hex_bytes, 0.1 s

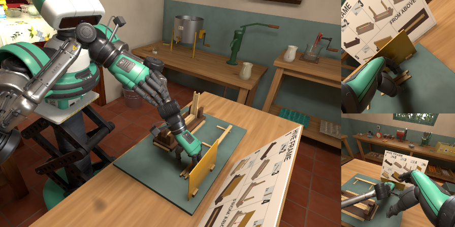R -43 296 575, 34 87 36, 82 -9 -57, 96, tips 15 -12 123, 21 106 124, 4 106 125, -13 107 122, -28 104 102. L 99 582 554, 0 100 0, -82 0 58, 40, tips 15 -19 124, 24 -74 126, 6 -74 125, -10 -40 66, -21 -39 60. Base. Camera 629, 4 54 84, 100 -7 0

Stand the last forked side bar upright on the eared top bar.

8008008008008008000008008008008008008008008008008008008008008008007FD7F181D800800800948800800800800800800800800800800800800800800800800800800
